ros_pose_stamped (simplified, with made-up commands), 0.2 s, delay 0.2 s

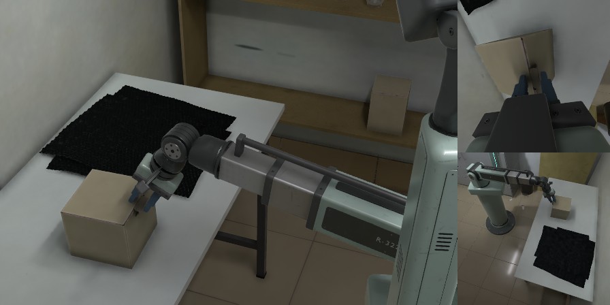R 300 725 899, 11 49 -87, -18 -85 -50, 29. Camera -826 400 1922, 79 9 -61, 9 -100 -2
pose: {position: {x: 0.3003, y: 0.7252, z: 0.8988}, orientation: {x: -0.960, y: 0.102, z: -0.029, w: 0.258}}
gripper: {position: 0.0295}

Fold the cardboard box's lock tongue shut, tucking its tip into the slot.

pose: {position: {x: 0.3008, y: 0.7282, z: 0.8965}, orientation: {x: -0.961, y: 0.103, z: -0.027, w: 0.256}}
gripper: {position: 0.0205}
